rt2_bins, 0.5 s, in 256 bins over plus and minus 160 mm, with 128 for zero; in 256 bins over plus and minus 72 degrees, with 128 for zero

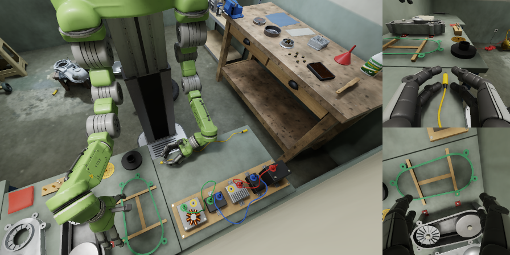R 611 -301 160, 7 5 -100, 97 -23 6, 126, tips 18 -74 147, 18 74 147, -18 74 147, -18 -74 147. L 404 -68 31, 0 -91 -41, -100 0 0, 17, tips 18 17 147, 18 -16 147, -18 -17 147, -18 16 147. Base. Camera 763 -110 830, -50 24 -83, 40 92 3

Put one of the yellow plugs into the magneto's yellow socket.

0 128 128 128 128 128 128 0 128 128 128 128 128 128 128 128 128 128 128 128 128 128 126 128 128 128 240 128 124 128 128 132 128 128 132 128 128 124 128 128 128 128
